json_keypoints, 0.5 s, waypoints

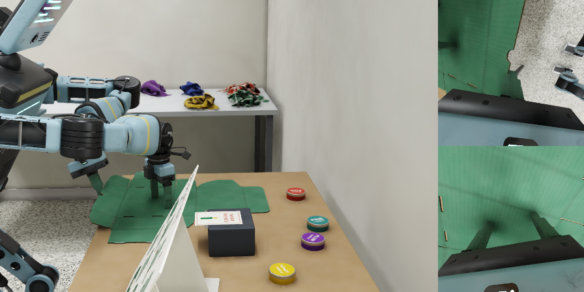R 546 -14 15, 1 1 -100, 52 -85 0, 83. L 350 42 18, 36 -9 -93, -93 -3 -36, 0. Base. Camera 729 -1391 582, -1 96 -28, 100 0 -1
{"right": {"points": [544.1, -14.9, 134.8, 518.8, 30.0, 14.8, 572.5, -58.3, 14.9]}, "left": {"points": [306.3, 52.9, 129.4, 340.6, 41.8, 14.5, 359.3, 42.4, 21.8]}, "base": [0.0, 0.0, 0.000]}

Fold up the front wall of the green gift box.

{"right": {"points": [541.6, -14.3, 121.1, 515.1, 30.0, 0.9, 568.7, -59.1, 1.3]}, "left": {"points": [358.7, 76.5, 170.1, 380.2, 44.7, 56.0, 399.5, 45.3, 61.2]}}
